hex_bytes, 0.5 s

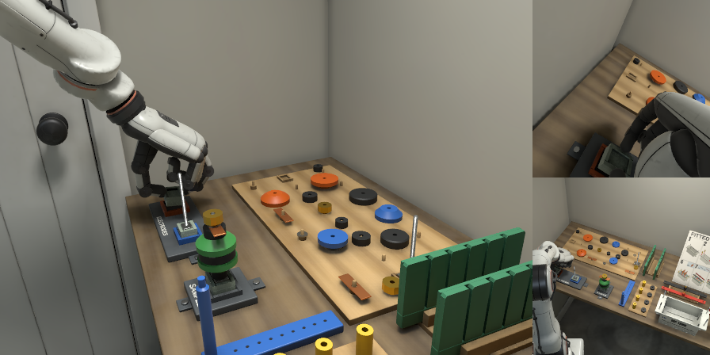R -194 339 754, -14 99 8, 93 10 37, 15, tips 24 41 155, 25 90 156, 9 64 89, -15 61 79, -31 59 72. Camera 1228, -2 38 93, 100 5 0

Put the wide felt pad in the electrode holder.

7EF81383E800800800FFF800800800800800800800800800800800800800800800
